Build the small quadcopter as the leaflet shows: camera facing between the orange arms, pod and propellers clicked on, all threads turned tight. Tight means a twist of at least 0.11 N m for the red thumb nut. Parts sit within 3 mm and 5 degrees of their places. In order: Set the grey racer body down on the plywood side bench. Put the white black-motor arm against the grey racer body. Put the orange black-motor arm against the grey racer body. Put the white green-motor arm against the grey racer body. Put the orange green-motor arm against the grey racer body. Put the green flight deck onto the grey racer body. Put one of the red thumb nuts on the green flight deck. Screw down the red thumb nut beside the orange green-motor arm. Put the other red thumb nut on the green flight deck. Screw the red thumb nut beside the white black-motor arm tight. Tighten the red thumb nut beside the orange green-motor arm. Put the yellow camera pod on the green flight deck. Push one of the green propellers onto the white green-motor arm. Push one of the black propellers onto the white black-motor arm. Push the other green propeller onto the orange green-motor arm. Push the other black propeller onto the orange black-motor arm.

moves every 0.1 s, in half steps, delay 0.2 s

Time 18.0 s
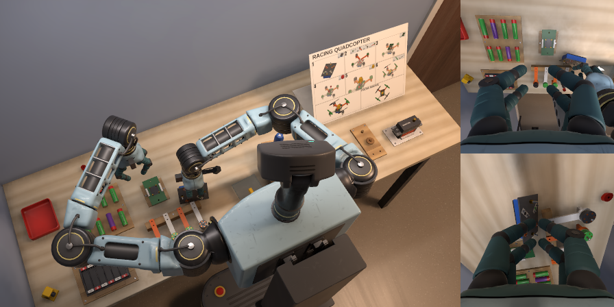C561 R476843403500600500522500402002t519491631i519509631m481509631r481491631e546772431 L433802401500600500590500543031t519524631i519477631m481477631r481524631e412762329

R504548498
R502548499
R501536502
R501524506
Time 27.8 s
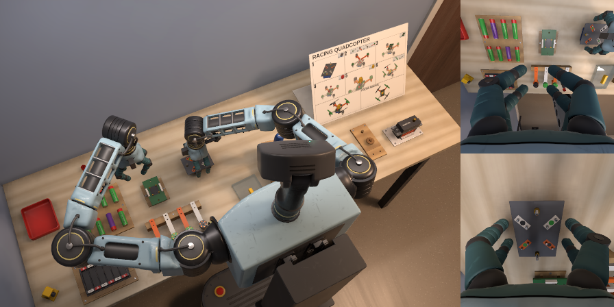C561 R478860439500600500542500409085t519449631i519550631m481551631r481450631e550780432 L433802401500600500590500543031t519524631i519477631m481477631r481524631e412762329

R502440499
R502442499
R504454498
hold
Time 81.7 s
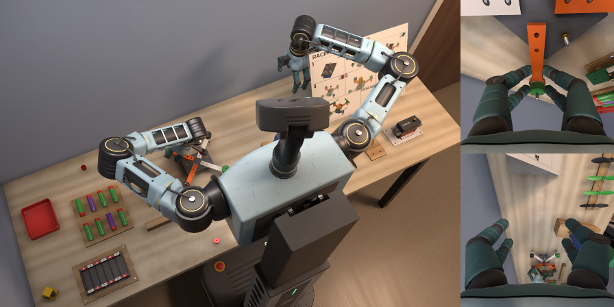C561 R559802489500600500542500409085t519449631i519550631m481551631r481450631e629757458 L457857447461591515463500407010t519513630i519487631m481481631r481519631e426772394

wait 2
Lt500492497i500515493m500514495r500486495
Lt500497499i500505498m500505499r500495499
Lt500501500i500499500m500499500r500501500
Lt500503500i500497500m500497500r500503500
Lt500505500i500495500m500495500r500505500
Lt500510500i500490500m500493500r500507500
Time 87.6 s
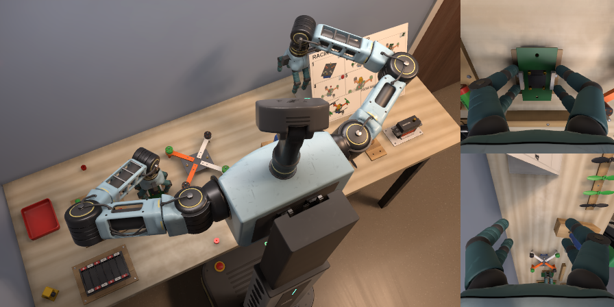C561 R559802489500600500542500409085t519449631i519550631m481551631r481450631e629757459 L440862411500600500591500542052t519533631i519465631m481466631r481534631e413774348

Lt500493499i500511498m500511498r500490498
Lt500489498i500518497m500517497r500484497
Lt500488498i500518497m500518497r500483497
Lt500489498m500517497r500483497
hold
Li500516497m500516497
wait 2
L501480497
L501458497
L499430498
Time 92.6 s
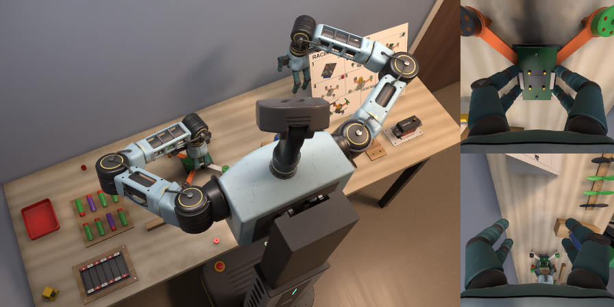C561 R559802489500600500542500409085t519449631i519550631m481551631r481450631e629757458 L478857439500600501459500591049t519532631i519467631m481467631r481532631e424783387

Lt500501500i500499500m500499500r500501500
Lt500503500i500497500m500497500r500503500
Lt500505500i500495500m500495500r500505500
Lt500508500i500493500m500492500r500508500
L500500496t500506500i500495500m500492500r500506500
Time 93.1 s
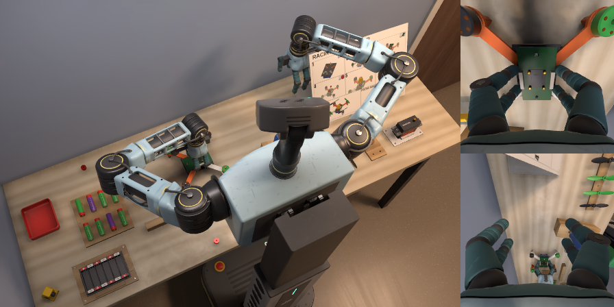C561 R559802489500600500542500409085t519449631i519550631m481551631r481450631e629757458 L478857439500600501459499591057t519536631i519463631m481464631r481536631e424783387

Lm500493500
L500498496m500499500r500501500
L499490498
L499480498m500502500
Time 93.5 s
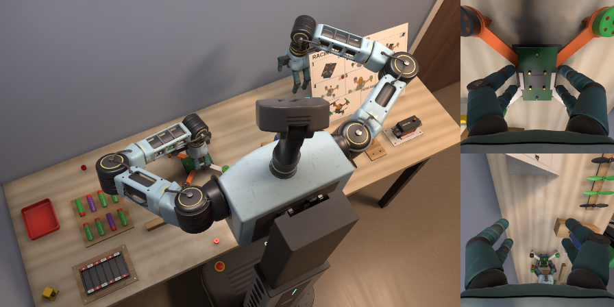C561 R559802489500600500542500409085t519449631i519550631m481551631r481450631e629757458 L478857439500600501459499591065t519541631i519459631m481457631r481540631e424783387

L499468498
L501458497
L499456498
L499462498
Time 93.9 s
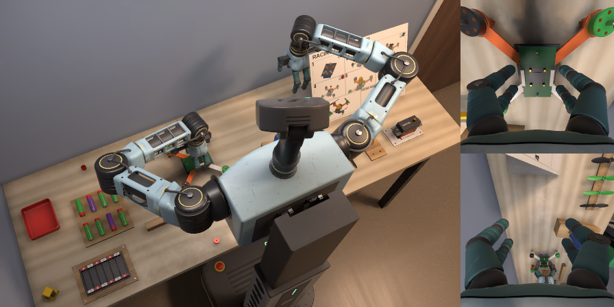C561 R559802489500600500542500409085t519449631i519550631m481551631r481450631e629757458 L478853439500600501459499591066t519541631i519459631m481459631r481541631e424781387

L499476498
hold
hold
hold
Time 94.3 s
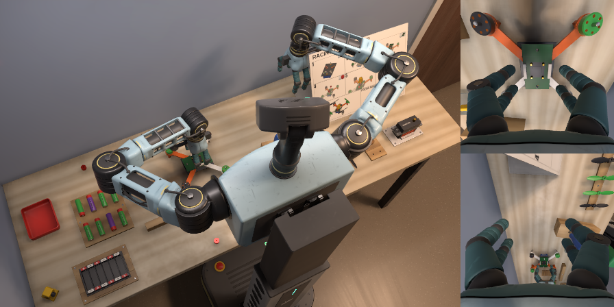C561 R559802489500600500542500409085t519449631i519550631m481551631r481450631e629757458 L478848439500600501459499591066t519541631i519459631m481459631r481541631e423779387

hold
L486482497500494500500t500487500i500512500m500512500r500488500
L469466498501486497500
L436456497502472495500t500488500i500512500m500512500r500488500
L410458497504460494500t500490500i500512500m500512500r500488500
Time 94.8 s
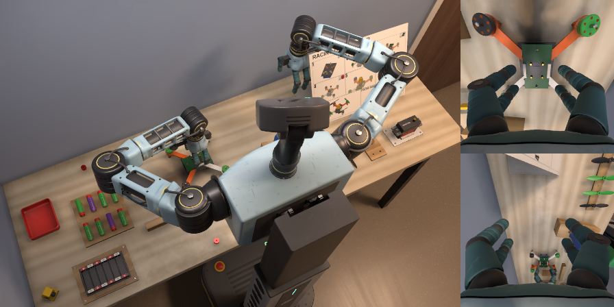C561 R559802489500600500542500409085t519449631i519550631m481551631r481450631e629757458 L476846439500600501456499590050t519532631i519466631m481466631r481534631e422778385

L387464496506452493500t500495500i500505500m500505500r500495500
L377472496506448493500t500495500i500505500m500505500r500494500
L372478496508446492500t500499500r500497499
L370484497508444492500t500496499i500508498m500508498r500491498
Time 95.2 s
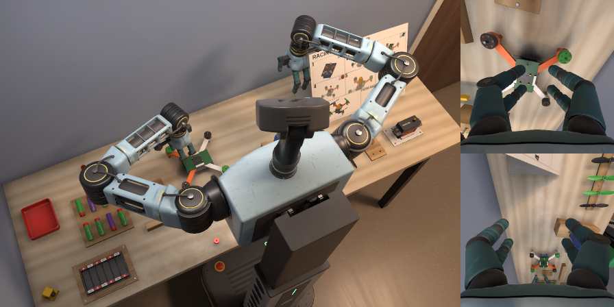C561 R559802489500600500542500409085t519449631i519550631m481551631r481450631e629757458 L459840439504600504435499576033t519524631i519475631m481474631r481525631e416774373

L372488496508444494500t500498500i500503499m500503499r500496499e485482428
L370490497508444494500t500494499i500509498m500508498r500491498e490482441
L370492497509444496500t500501501i500499501m500499501r500503501
L370496497510444498500
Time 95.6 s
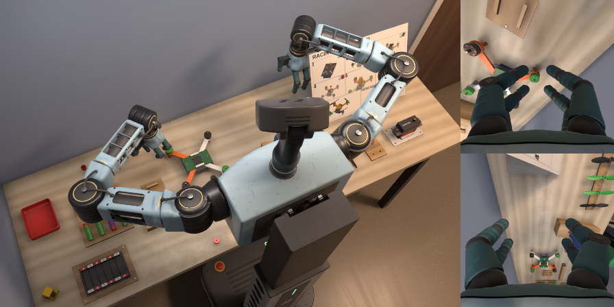C561 R559802489500600500542500409085t519449631i519550631m481551631r481450631e629757458 L438837439506599510414500552024t519520630i519480630m481479630r481519630e413772360

L372498496512444497500
L372500496513444499500
L373502498513444499500r500501500
L375506497511444500500
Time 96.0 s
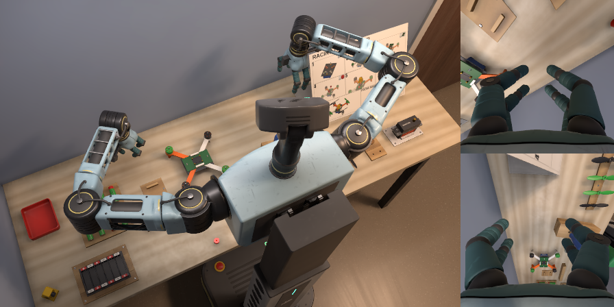C561 R559802489500600500542500409085t519449631i519550631m481551631r481450631e629757458 L413837439503598519401500517027t519522631i519479631m481478631r481522631e412770353

L375510497512444502500
L375514497510444502500
L375520497510444504500
L379528497510446504500
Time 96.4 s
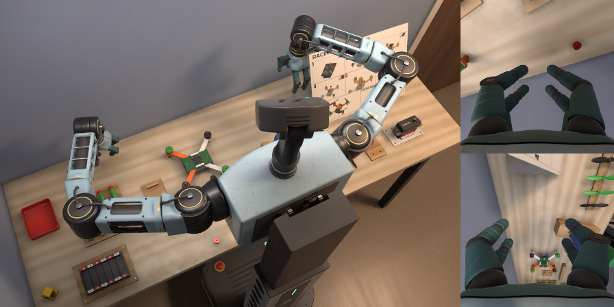C561 R559802489500600500542500409085t519449631i519550631m481551631r481450631e629757458 L394838439498597524401500489027t519522631i519479631m481478631r481522631e412771352

L397544498509454505500
L419560498509464505500
L452566499504478505500
L478562500
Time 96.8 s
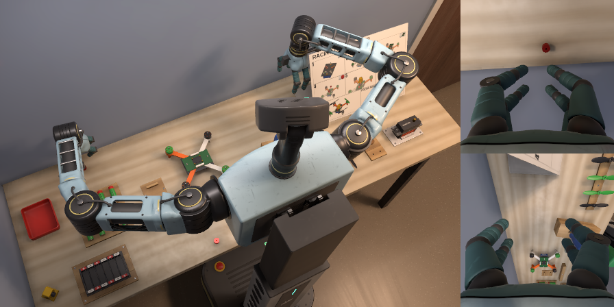C561 R559802489500600500542500409085t519449631i519550631m481551631r481450631e629757458 L375845439489596527408501462027t519522631i519479631m481478631r481522631e413774356

L497542499501496502500
L504522500
hold
hold
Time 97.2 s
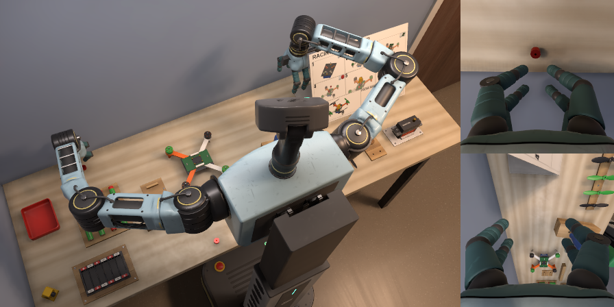C561 R559802489500600500542500409085t519449631i519550631m481551631r481450631e629757458 L372853439487595528410500457027t519522631i519479631m481478631r481522631e414777359

hold
hold
hold
L504498498
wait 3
L504510498
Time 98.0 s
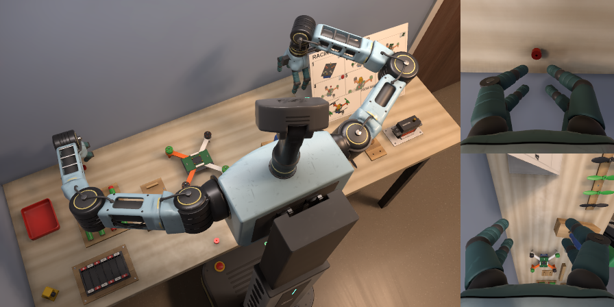C561 R559802489500600500542500409085t519449631i519550631m481551631r481450631e629757458 L372853439487595528410500457027t519522631i519479631m481478631r481522631e414777359

L504524498e502502510
L506538498
L504544498
L502542499
L502534499
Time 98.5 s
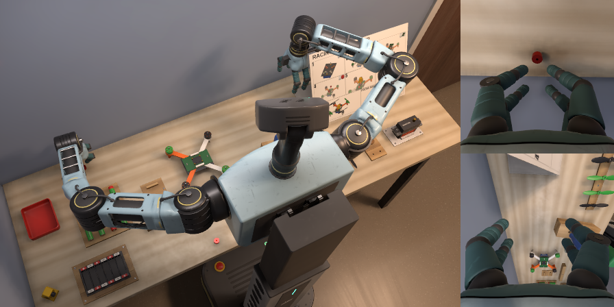C561 R559802489500600500542500409085t519449631i519550631m481551631r481450631e629757458 L373858439487595528410500457027t519522631i519479631m481478631r481522631e414778360

L501520497
hold
L501500497
hold
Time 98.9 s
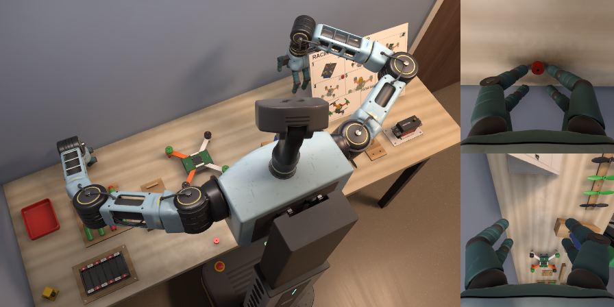C561 R559802489500600500542500409085t519449631i519550631m481551631r481450631e629757458 L373863439487595528410500457027t519522631i519479631m481478631r481522631e415780362

hold
Lt500494500i500505500m500505500r500495500
hold
Li500505500
Lt500494500i500505500m500505500r500495500
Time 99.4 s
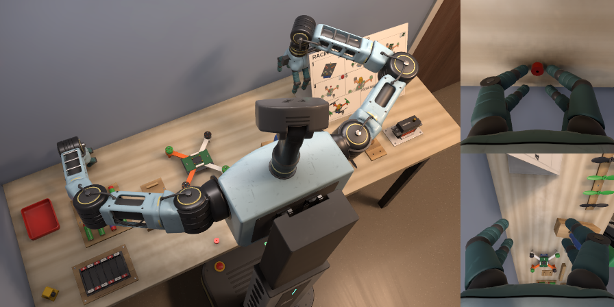C561 R559802489500600500542500409085t519449631i519550631m481551631r481450631e629757458 L373863439487595528410500457021t519518631i519481631m481481631r481519631e415780362

Lt500494500i500505500m500505500r500495500
Lt500499500i500501500m500505500r500495500
Lm500505500r500495500
Li500500499m500505500r500495500
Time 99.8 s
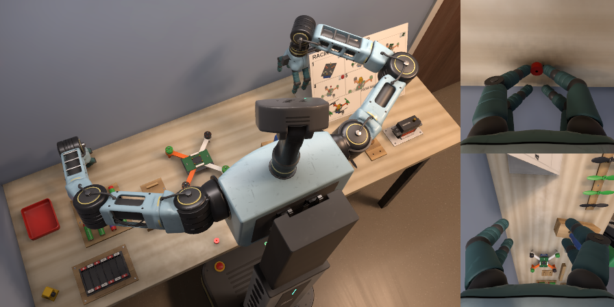C561 R559802489500600500542500409085t519449631i519550631m481551631r481450631e629757458 L373863439487595528410500457015t519515632i519483632m481486631r481514631e415780362

Lm500505500r500495500
Lm500505500r500495500
Lm500505500r500495500
Lt500498500i500501500m500501500r500499500
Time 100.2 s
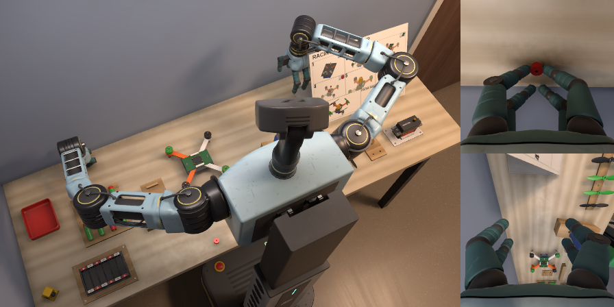C561 R559802489500600500542500409085t519449631i519550631m481551631r481450631e629757458 L373863439487595528410500457017t519515632i519483631m481492631r481509631e415780362

Lt500495498i500507498m500504498r500496498
Lt500494498i500508498m500506497r500494497
Li500508497m500506497
Li500507498m500505498r500495498
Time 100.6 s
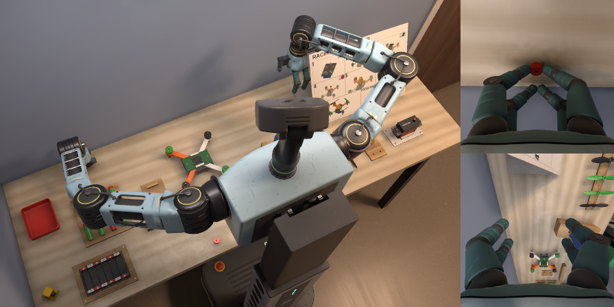C561 R559802489500600500542500409085t519449631i519550631m481551631r481450631e629757458 L373864439487595528410500457014t519514631i519484631m481494631r481507631e415780362

hold
hold
L502478499
L502458499
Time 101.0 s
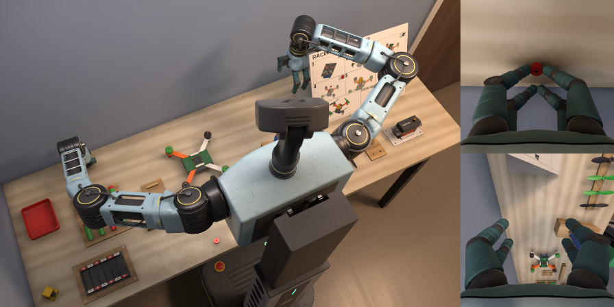C561 R559802489500600500542500409085t519449631i519550631m481551631r481450631e629757458 L373863439487595528410500457014t519514631i519484631m481494631r481506631e415780362

L502430499
L506412498
L518402497500502500500
L538404497500504500500t500495498i500508497m500506497r500494497
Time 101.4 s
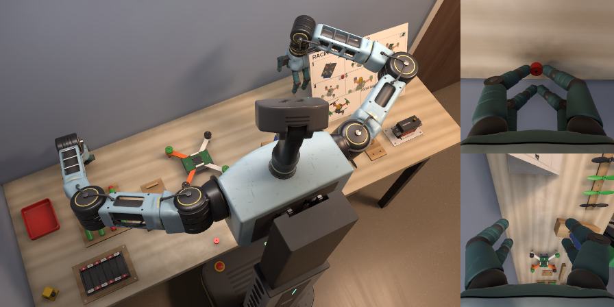C561 R559802489500600500542500409085t519449631i519550631m481551631r481450631e629757458 L373854439487595528410500457014t519514631i519484631m481494631r481506631e413777359

L576420500500506500500t500494498i500510497m500507497r500493497
L613438500500508500500t500493498i500511496m500508496r500492496
L641458499500510500500i500512496m500510496r500490496
L653472498501510497500t500492497i500513495m500511495r500489495
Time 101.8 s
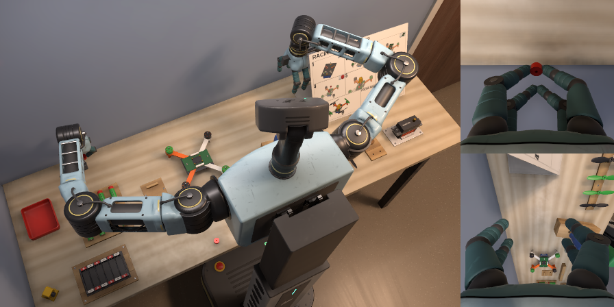C561 R559802489500600500542500409085t519449631i519550631m481551631r481450631e629757458 L383840439487595528409499459013t519514631i519484631m481494630r481506630e412771351

L656484499501510497500t500491497i500514495
L656490499501512497500
L658496498499512498500
L658498498499512498500e499504522
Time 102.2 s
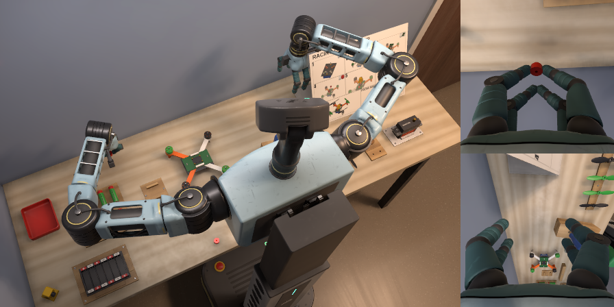C561 R559802489500600500542500409085t519449631i519550631m481551631r481450631e629757459 L408836439488595530406499465013t519513631i519484631m481494630r481506630e413770347

L660504497498510496500e499506538
L658508498498510496500
L658514498498510496500
L655520497499512498500
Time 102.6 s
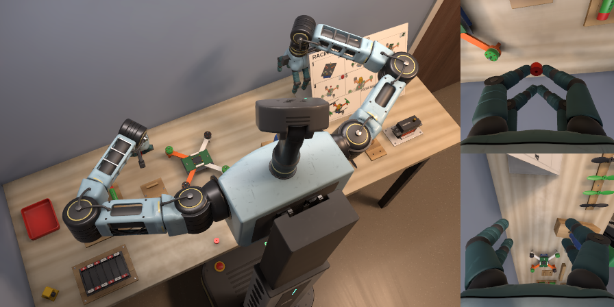C561 R559802489500600500542500409085t519449631i519550631m481551631r481450631e629757459 L437837439491595530404500471013t519513631i519484631m481494630r481506630e412771352

L649528497501512497500t500493497i500512495m500509495r500491495
L637538496501510497500t500496498i500508497m500505497r500495497e517536580
L605546497501508497500t500497499i500507498m500504498r500496498
L566550498
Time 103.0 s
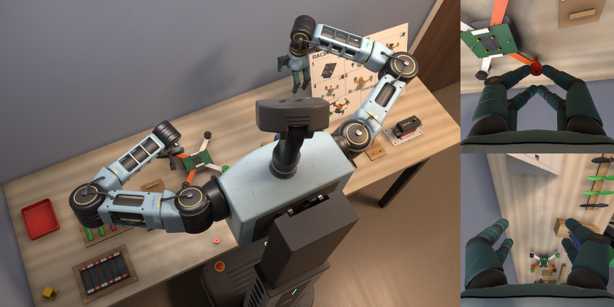C561 R559802489500600500542500409085t519449631i519550631m481551631r481450631e629757459 L459841439493595530403500476013t519513631i519484631m481494630r481506630e414777364

L533536497t500495499m500506498r500494498
L512520497i500506498m500504498r500496498
hold
Lt500496498
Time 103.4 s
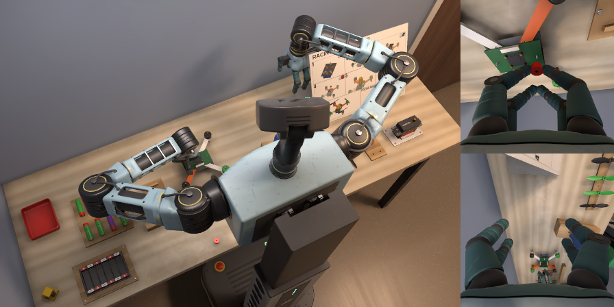C561 R559802489500600500542500409085t519449631i519550631m481551631r481450631e629757458 L468848438494595531402501478014t519514631i519484631m481494630r481506630e416781370

hold
hold
hold
hold
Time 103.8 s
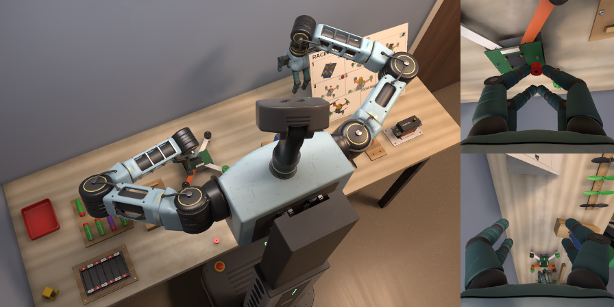C561 R559802489500600500542500409085t519449631i519550631m481551631r481450631e629757458 L468848438494595531402501478014t519514631i519484631m481494630r481506630e416781370

L498500496
hold
L498500496
hold
hold
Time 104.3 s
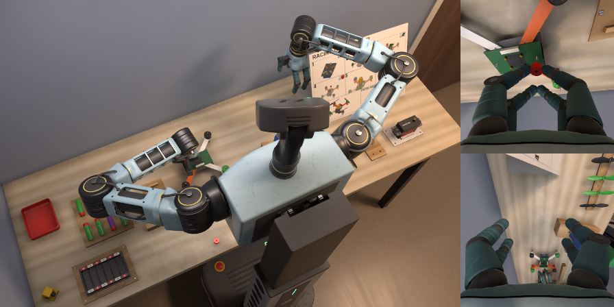C561 R559802489500600500542500409085t519449631i519550631m481551631r481450631e629757458 L467848438494595531402501478014t519514631i519484631m481494630r481506630e416781370

L500512500
L498522501
L498522501
hold
L499504498
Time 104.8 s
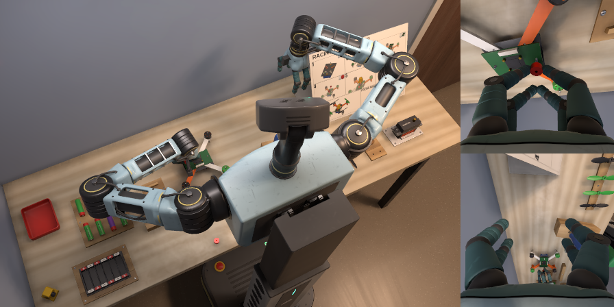C561 R559802489500600500542500409085t519449631i519550631m481551631r481450631e629757458 L467851439494595531402501478014t519514631i519484631m481494630r481506630e417782370

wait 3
L502500499
L502502499
L502506499
L501508497
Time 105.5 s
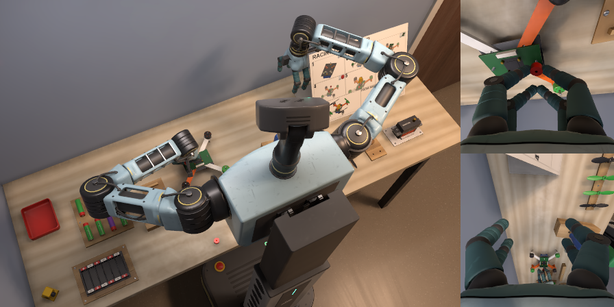C561 R559802489500600500542500409085t519449631i519550631m481551631r481450631e629757458 L467852439494595531402501478014t519514631i519484631m481494630r481506630e417783370

L501510497
L501510497
L501508497
hold
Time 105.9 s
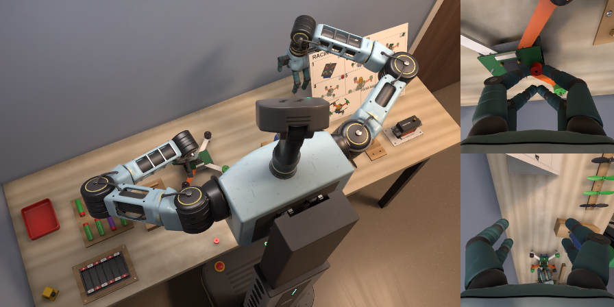C561 R559802489500600500542500409085t519449631i519550631m481551631r481450631e629757458 L467853439494595530402501478014t519514631i519484631m481494630r481506630e417783370

hold
L502500499500522500500t500495499i500509497m500507498r500493498
L506500499500548500500t500494498i500510496m500508497r500492497
L510500498500584500500t500493498i500511496m500509496r500491496e489476485
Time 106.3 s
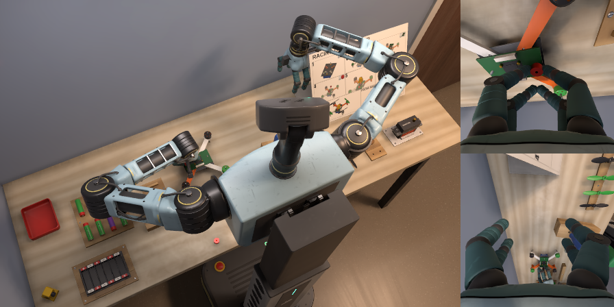C561 R559802489500600500542500409085t519449631i519550631m481551631r481450631e629757458 L467854439495595531402501480014t519514631i519484631m481494630r481506630e417783370

L512502497500612500500t500492497i500512495m500510495r500490495e490472487
L513502495500630500500t500491497i500513495m500511495r500489495e491468493
L514500492500636500500
L513500490502638499500
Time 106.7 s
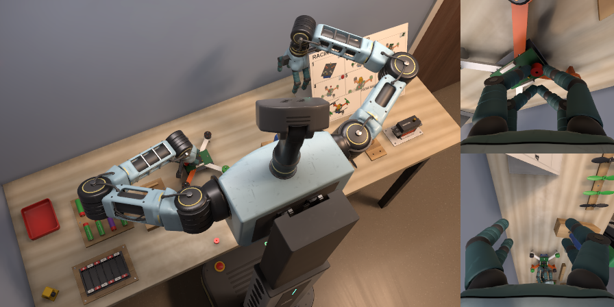C561 R559802489500600500542500409085t519449631i519550631m481551631r481450631e629757458 L470854439512595528407501536013t519514631i519485631m481494630r481506630e415779368

L510500487499638498500
L507500486499640498500
L504500485499640498500
L502500484499640498500
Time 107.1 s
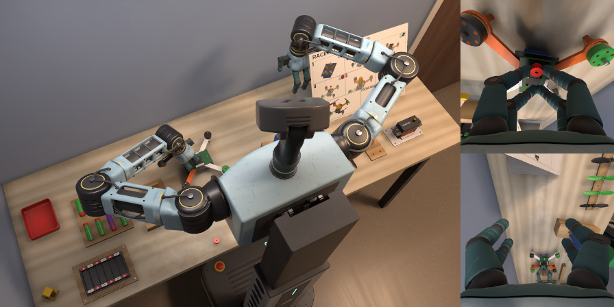C561 R559802489500600500542500409085t519449631i519550631m481551631r481450631e629757458 L472854436529595508470501595013t519513631i519484631m481494630r481506630e416777371

L499500483499640498500e520498557
L495500483500640500500e524496562
L493500483500640500500e527494563
L492500486500638500500
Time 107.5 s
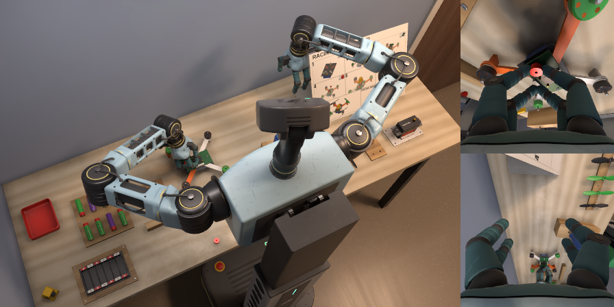C561 R559802489500600500542500409085t519449631i519550631m481551631r481450631e629757459 L472854433527595484548501588013t519513631i519484631m481494630r481506630e418777379

L488500488500638500500
L485500491500638500500
L484500494498640501500
L483500496498640501500
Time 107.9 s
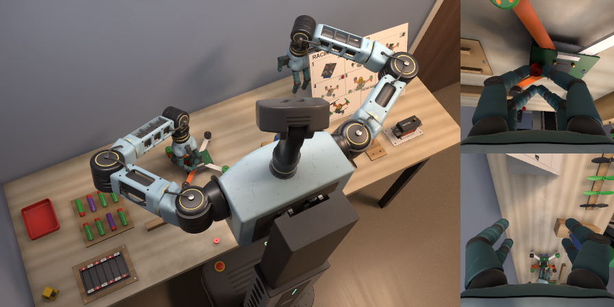C561 R559802489500600500542500409085t519449631i519550631m481551631r481450631e629757459 L470854431508595470596501527013t519513631i519484631m481494630r481506630e423776388

L485500500498640501500
L486500502500640500500e516476528
L487500505500640500500
L488500507500640500500
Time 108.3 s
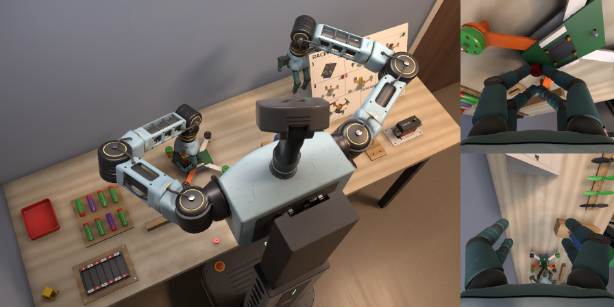C561 R559802489500600500542500409085t519449631i519550631m481551631r481450631e629757459 L467854431483595473586501449013t519513631i519484631m481494630r481506630e426774394

L489500511501638502500
L492500512501638502500
L496500515500638500500
L499500513500640500500
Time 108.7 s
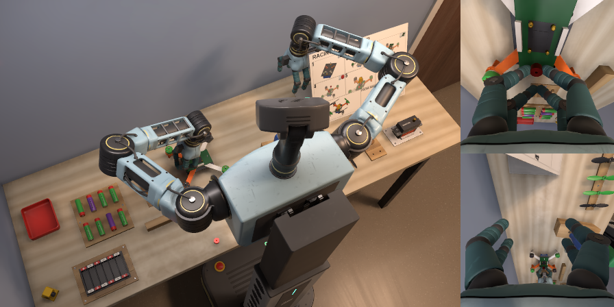C561 R559802489500600500542500409085t519449631i519550631m481551631r481450631e629757458 L464854434469595494523501403013t519513631i519484631m481494630r481506630e427769395

L502500514500636500500
L505500511500616500500
L506500508498590501500
L505500502500556500500
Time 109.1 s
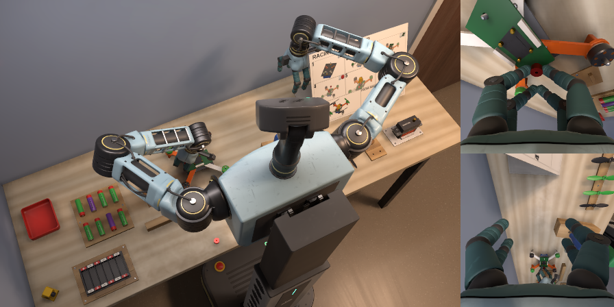C561 R559802489500600500542500409085t519449631i519550631m481551631r481450631e629757458 L465854436472595514457501410013t519513631i519485631m481494630r481506630e424765392

L503500501
hold
hold
hold
